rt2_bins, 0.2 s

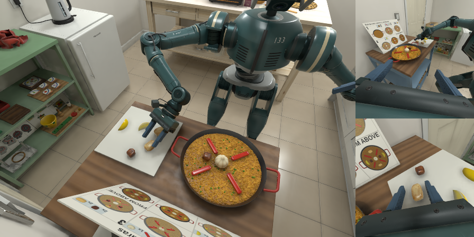R 606 -291 59, 74 -32 -59, -40 -92 0, 52. L 296 321 234, 47 -82 -31, -88 -42 -22, 110. Base. Camera 939 -23 664, -60 -27 -76, -40 92 -1

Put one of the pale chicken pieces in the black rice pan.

0 130 127 122 128 128 130 144 128 128 128 128 128 128 0 128 128 128
